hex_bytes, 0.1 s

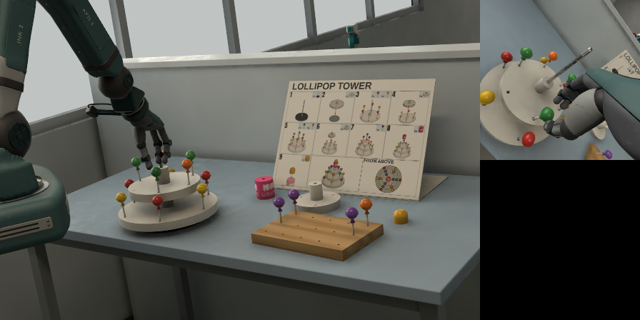R -258 421 1668, 2 100 -4, 44 3 90, 33, tips 15 23 124, 21 71 126, 4 71 125. Base. Camera 598, -3 26 97, 99 13 0

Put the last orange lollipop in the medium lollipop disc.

73D8107E580380487CA74800800800800800800800800800800800800
